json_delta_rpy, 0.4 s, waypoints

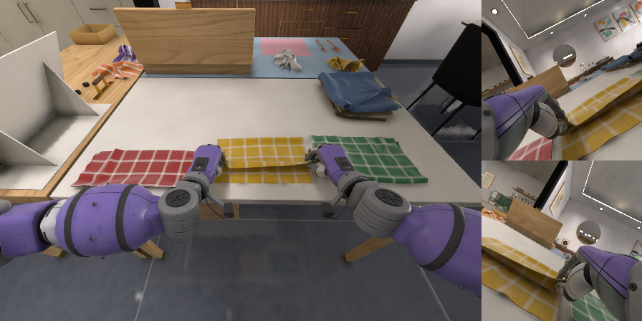R 517 -199 841, 57 16 -81, 81 5 58, 0, tips 16 44 122, 21 57 125, 4 55 124, -13 53 122. L 517 56 840, 56 -17 -81, -82 4 -58, 0, tips 14 -44 123, 21 -55 125, 4 -56 125, -13 -50 122. Base. Head 0 50. Camera 179 0 1252, 64 0 -77, 0 -100 0

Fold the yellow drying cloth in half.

{"right": {"position": {"x": -17.7, "y": -0.1, "z": -10.6}, "rotation": {"roll": -0.6, "pitch": -0.6, "yaw": -0.7}, "thumb": {"thumb_x": 1.2, "thumb_y": 12.0, "thumb_z": -5.2}, "index": {"index_x": -0.6, "index_y": -8.5, "index_z": -3.6}, "middle": {"middle_x": 0.2, "middle_y": -2.4, "middle_z": -1.7}, "ring": {"ring_x": 0.0, "ring_y": -0.1, "ring_z": 0.0}}, "left": {"position": {"x": -16.7, "y": 0.3, "z": -10.1}, "rotation": {"roll": 0.8, "pitch": -0.9, "yaw": 0.7}, "thumb": {"thumb_x": 3.3, "thumb_y": -13.8, "thumb_z": -5.5}, "index": {"index_x": -0.7, "index_y": 10.1, "index_z": -4.3}, "middle": {"middle_x": -0.2, "middle_y": 3.7, "middle_z": -1.3}, "ring": {"ring_x": 0.0, "ring_y": 0.1, "ring_z": 0.0}}, "head": {"pan": 0.1, "tilt": -0.1}}
